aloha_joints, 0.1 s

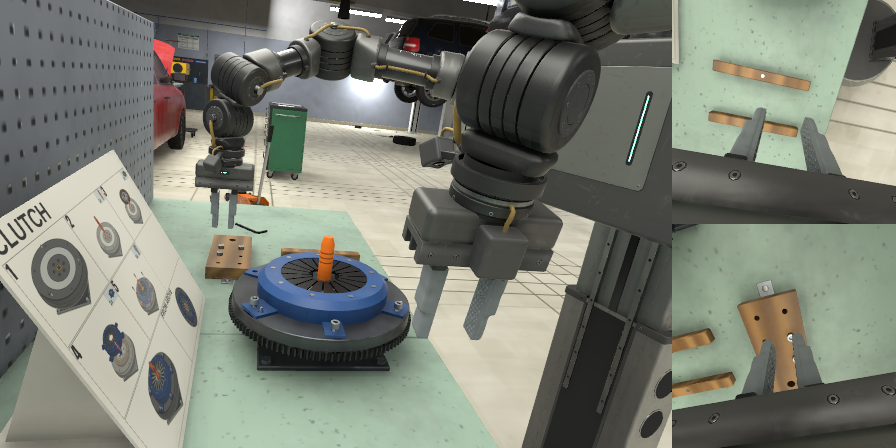R joints 100 35 -124 70 -66 18 -129, 613 -400 111, 1 0 -100, 97 -26 0, 20. L joints 109 34 -109 102 -70 19 -126, 525 216 212, -4 -17 -98, -97 25 -1, 40. Torso joints 797. Base. Camera 789 509 406, -41 -86 -29, -91 39 12
[1.903, 0.598, -1.909, 1.784, -1.216, 0.338, -2.193, 0.36, 1.753, 0.616, -2.168, 1.215, -1.148, 0.306, -2.260, 0.18, 0.797, 0.000, 0.000, 0.000]

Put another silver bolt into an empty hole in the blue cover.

[1.903, 0.598, -1.910, 1.782, -1.216, 0.339, -2.195, 0.36, 1.699, 0.630, -2.191, 1.152, -1.099, 0.305, -2.315, 0.18, 0.797, 0.000, 0.000, 0.000]
